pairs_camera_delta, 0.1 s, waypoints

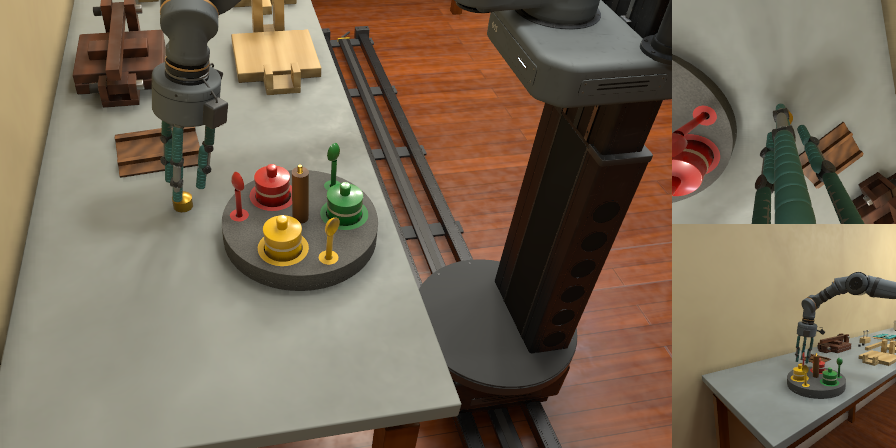R -253 -69 1117, -17 76 63, -90 13 -41, 45. Base. Camera 1647, 3 -73 -68

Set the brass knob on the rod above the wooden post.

position x=-3 y=+16 z=+12 rotation rx=+0.5 ry=+0.0 rz=-0.3 | base forward=+0 left=+0 turn_left=+0.0
